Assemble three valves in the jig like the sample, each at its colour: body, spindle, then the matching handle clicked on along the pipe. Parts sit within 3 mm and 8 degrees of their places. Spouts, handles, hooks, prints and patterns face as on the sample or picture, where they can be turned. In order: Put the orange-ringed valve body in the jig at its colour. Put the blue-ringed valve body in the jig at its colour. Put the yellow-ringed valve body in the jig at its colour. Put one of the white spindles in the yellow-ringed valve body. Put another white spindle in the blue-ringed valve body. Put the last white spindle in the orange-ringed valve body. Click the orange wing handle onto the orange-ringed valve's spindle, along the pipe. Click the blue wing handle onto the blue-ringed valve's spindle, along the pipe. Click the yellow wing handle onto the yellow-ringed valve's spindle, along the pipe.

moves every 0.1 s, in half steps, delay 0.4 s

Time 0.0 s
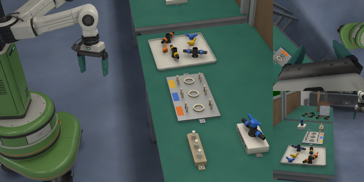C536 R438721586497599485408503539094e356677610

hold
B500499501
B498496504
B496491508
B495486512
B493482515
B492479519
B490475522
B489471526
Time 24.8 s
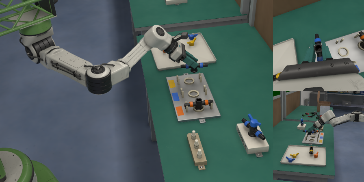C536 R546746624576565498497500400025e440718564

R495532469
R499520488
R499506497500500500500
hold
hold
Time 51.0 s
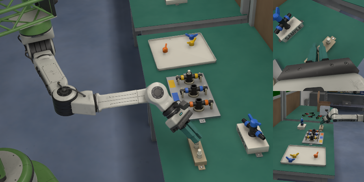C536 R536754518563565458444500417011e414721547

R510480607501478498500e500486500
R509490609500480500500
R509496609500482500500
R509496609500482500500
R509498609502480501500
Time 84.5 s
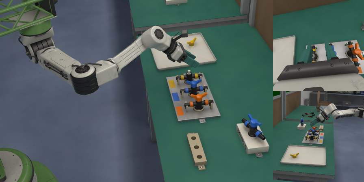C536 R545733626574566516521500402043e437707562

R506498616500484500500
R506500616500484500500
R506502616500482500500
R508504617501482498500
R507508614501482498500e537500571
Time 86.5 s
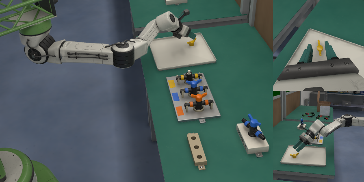C536 R550756714556566550567500426043e467719615

R509542509500502500465
R505536504500500500500
R502526501
R501514498
hold
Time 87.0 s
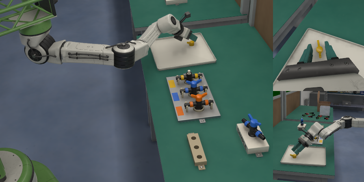C536 R553763716557566550566500425043e467723619

hold
R500498500500500500474
hold
R500496500
R498482499e502484496
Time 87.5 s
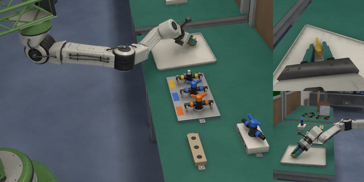C536 R553767716557566550566500425026e467726619

R498462495e504472493
R497440479500506500500e502460479
R496426458500512500500
R492430434500522500500
R491444413500530500500
R489462399500532500500
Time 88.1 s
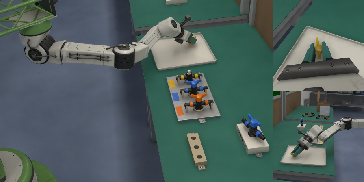C536 R553760714558565549565500424025e467721617

R488474392500530500500
R487484389500526500500
R485492388499524502500
R485498388499524502500
R485500390500524500500
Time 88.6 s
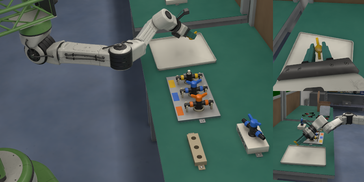C536 R550747691568565534545500411025e463715600

R485500390500522500500
R485500390500518500500
R485500390499518502500
R484502392499518502500
R485502395500516500500e454498444
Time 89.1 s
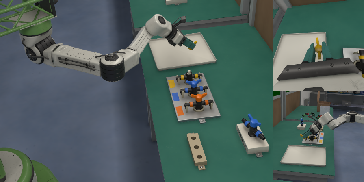C536 R546746662573565519525500403025e454716581

R486504404500512500500
R488506428
R492508452500504500500
R497504474
hold
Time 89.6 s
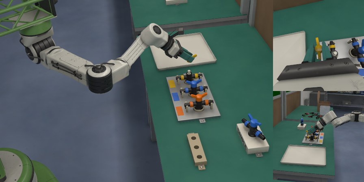C536 R543746637575565509511500401025e442717566

hold
hold
R498506499
R498516499500498500500
R498522499
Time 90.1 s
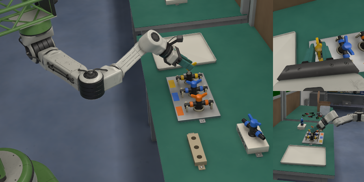C536 R541747628575565507509500400025e438718562

R499524502
R499524502
R500520500
R500516500
R500520500499500502500
R500528500
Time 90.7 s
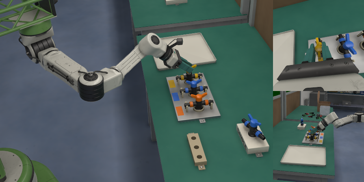C536 R541752628575566507510500400025e438721562

R500532500
hold
hold
R500526500
R500518500499500506510
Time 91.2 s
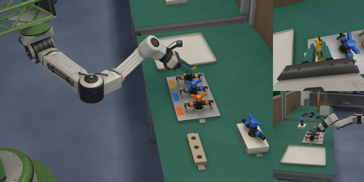C536 R541753628576564507510500400026e437723562

R500510500499500506508
R500502500500500504512
R500500500
hold
hold
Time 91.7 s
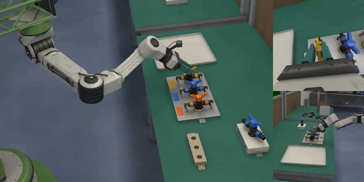C536 R541753628576565507510500400025e437722562

R498496499500500500523
R498484499
R498470499
R491448500
R479434498
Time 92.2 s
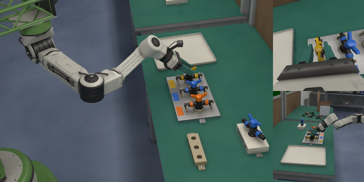C536 R541753628575566508510500400042e438722562

R460434496
R447448494
R452464494
R464478496
R481488498
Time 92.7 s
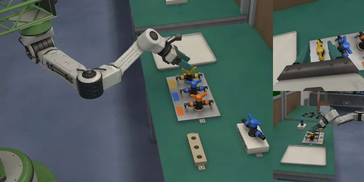C536 R538742627575565508510500401060e435713560

hold
hold
hold
hold
hold
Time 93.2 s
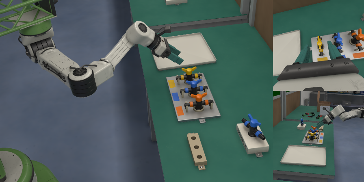C536 R529734626575565507510500400060e431710556

hold
hold
hold
hold
hold
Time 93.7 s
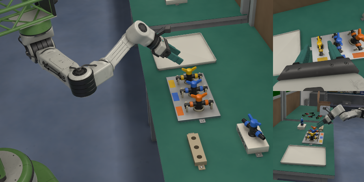C536 R529735626575566508510500401060e431710556

hold
hold
hold
hold
hold
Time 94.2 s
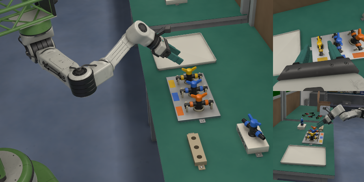C536 R529735626575566508510500401060e431710556

done
